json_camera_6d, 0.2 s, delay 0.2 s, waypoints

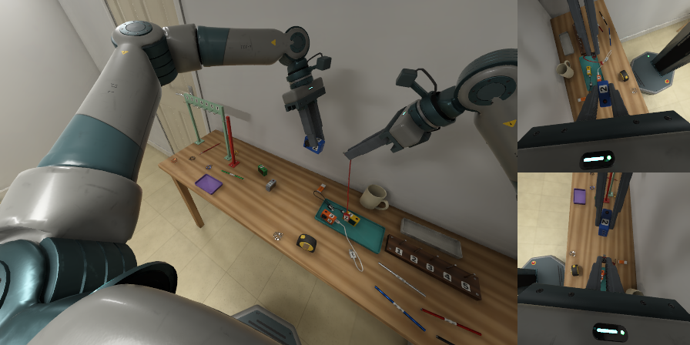R 267 -56 491, -33 32 89, 68 -57 46, 10. L 182 -101 540, 37 84 39, -72 53 -45, 25. Base. Head 25 45. Camera 716, 0 -70 -71
{"right": {"position": [0.267, -0.056, 0.491], "rotation": [-0.651, -0.759, 0.026, 0.682, -0.569, 0.460], "gripper": 0.010}, "left": {"position": [0.182, -0.101, 0.540], "rotation": [0.586, 0.106, -0.803, -0.718, 0.527, -0.455], "gripper": 0.025}, "base": [0.000, 0.000, 0.000], "head": [0.435, 0.787]}

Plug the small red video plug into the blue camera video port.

{"right": {"position": [0.256, -0.059, 0.490], "rotation": [-0.659, -0.752, 0.028, 0.671, -0.571, 0.474], "gripper": 0.000}, "left": {"position": [0.208, -0.092, 0.524], "rotation": [0.593, 0.098, -0.799, -0.706, 0.541, -0.457], "gripper": 0.000}, "base": [0.000, 0.000, -0.001], "head": [0.435, 0.787]}
